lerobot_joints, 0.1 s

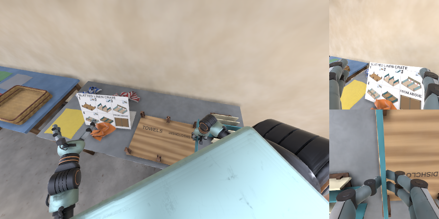R joints -30 34 116 29 -83 -38, 268 -356 155, 0 0 -100, 61 79 0, 1, tips 0 -10 144, 12 8 146, -12 8 146. L joints -25 15 128 1 -15 92, 509 250 434, 99 -11 -5, -11 -98 -17, 126, tips 0 75 145, 12 -74 147, -12 -74 147. Torso joints 931. Base. Head -25 55. Camera 116 -31 903, 52 -24 -82, -42 -91 0
{"right_j1.pos": -29.6, "right_j2.pos": 34.0, "right_j3.pos": 116.0, "right_j4.pos": 29.3, "right_j5.pos": -82.8, "right_j6.pos": -37.7, "right_grip.pos": 1, "right_thumb_x.pos": 0.0, "right_thumb_y.pos": -10.3, "right_thumb_z.pos": 144.3, "right_index_x.pos": 11.5, "right_index_y.pos": 8.2, "right_index_z.pos": 146.0, "right_middle_x.pos": -11.5, "right_middle_y.pos": 8.3, "right_middle_z.pos": 146.1, "left_j1.pos": -25.4, "left_j2.pos": 14.6, "left_j3.pos": 128.4, "left_j4.pos": 1.4, "left_j5.pos": -14.9, "left_j6.pos": 92.3, "left_grip.pos": 100, "left_thumb_x.pos": 0.0, "left_thumb_y.pos": 75.1, "left_thumb_z.pos": 145.4, "left_index_x.pos": 11.5, "left_index_y.pos": -74.1, "left_index_z.pos": 146.5, "left_middle_x.pos": -11.5, "left_middle_y.pos": -74.1, "left_middle_z.pos": 146.5, "t1.pos": 931.5, "forward.pos": 0.0, "left.pos": 0.0, "turn_left.pos": 0.0, "pan.pos": -25.0, "tilt.pos": 54.9}

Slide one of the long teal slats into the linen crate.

{"right_j1.pos": -29.6, "right_j2.pos": 34.1, "right_j3.pos": 116.1, "right_j4.pos": 29.3, "right_j5.pos": -82.8, "right_j6.pos": -37.7, "right_grip.pos": 0, "right_thumb_x.pos": 0.0, "right_thumb_y.pos": 15.8, "right_thumb_z.pos": 129.3, "right_index_x.pos": 11.5, "right_index_y.pos": -13.1, "right_index_z.pos": 134.3, "right_middle_x.pos": -11.5, "right_middle_y.pos": -14.6, "right_middle_z.pos": 133.2, "left_j1.pos": -25.4, "left_j2.pos": 14.7, "left_j3.pos": 128.4, "left_j4.pos": 1.3, "left_j5.pos": -14.9, "left_j6.pos": 92.3, "left_grip.pos": 100, "left_thumb_x.pos": 0.0, "left_thumb_y.pos": 75.2, "left_thumb_z.pos": 145.4, "left_index_x.pos": 11.5, "left_index_y.pos": -74.1, "left_index_z.pos": 146.5, "left_middle_x.pos": -11.5, "left_middle_y.pos": -74.1, "left_middle_z.pos": 146.5, "t1.pos": 931.5, "forward.pos": 0.0, "left.pos": 0.3, "turn_left.pos": 0.0, "pan.pos": -24.9, "tilt.pos": 54.9}
